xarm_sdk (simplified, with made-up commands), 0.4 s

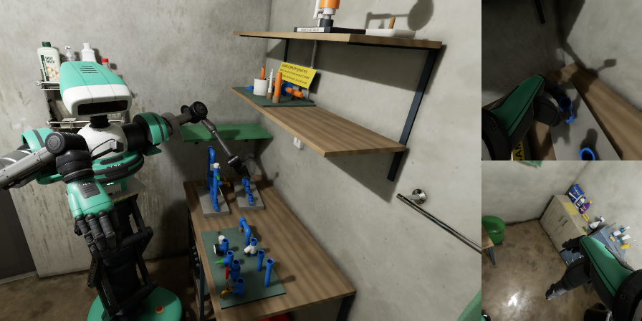R 535 -206 501, 0 0 -100, 100 0 0, 96, tips 15 -12 123, 21 106 124, 4 106 125, -13 107 122, -28 104 102. L 136 764 145, 28 36 -89, 76 -65 -3, 21, tips 16 -27 125, 23 -64 126, 6 -62 126, -10 -43 56, -22 -42 51. Base. Camera 1086 -368 939, -61 68 -42, 72 69 7
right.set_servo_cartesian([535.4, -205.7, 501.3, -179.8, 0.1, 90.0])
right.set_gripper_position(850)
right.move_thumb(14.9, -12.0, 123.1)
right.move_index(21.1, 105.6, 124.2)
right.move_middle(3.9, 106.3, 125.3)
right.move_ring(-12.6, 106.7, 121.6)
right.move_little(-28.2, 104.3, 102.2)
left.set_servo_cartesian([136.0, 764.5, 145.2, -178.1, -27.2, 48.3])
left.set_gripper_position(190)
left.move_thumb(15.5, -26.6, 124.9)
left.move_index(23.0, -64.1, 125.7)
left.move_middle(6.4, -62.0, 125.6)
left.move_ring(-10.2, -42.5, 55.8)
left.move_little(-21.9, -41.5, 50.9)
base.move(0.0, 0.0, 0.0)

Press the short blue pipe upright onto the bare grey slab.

right.set_servo_cartesian([535.5, -205.8, 501.2, -179.8, 0.1, 90.0])
left.set_servo_cartesian([136.2, 764.8, 137.1, -178.1, -27.2, 48.3])
left.set_gripper_position(57)
left.move_thumb(17.3, -48.6, 118.7)
left.move_index(21.3, -51.0, 121.7)
left.move_middle(6.1, -53.7, 122.3)
left.move_ring(-10.7, -42.1, 56.3)
left.move_little(-21.4, -41.1, 51.2)
base.move(0.1, 0.0, 0.0)
